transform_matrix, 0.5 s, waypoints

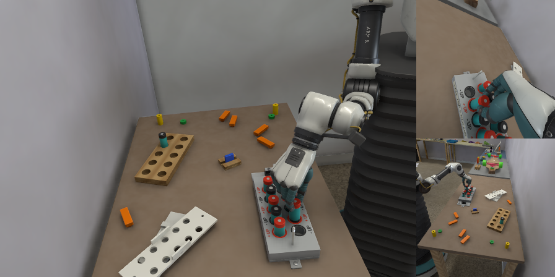R 521 -232 88, -1 1 -100, 97 -26 -2, 10, tips 15 29 124, 15 64 125, 6 45 62, -10 43 56, -22 42 51. Base. Camera 1097 -84 667, -70 -45 -55, -48 87 -10
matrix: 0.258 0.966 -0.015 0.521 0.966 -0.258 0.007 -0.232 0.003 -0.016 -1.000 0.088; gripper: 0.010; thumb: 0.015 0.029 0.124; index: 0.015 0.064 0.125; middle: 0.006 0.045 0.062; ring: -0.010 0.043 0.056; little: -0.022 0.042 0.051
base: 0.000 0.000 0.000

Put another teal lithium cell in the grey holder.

matrix: 0.259 0.966 -0.015 0.520 0.966 -0.259 0.007 -0.231 0.003 -0.016 -1.000 0.069; gripper: 0.000; thumb: 0.016 0.043 0.120; index: 0.017 0.050 0.121; ring: -0.011 0.043 0.055
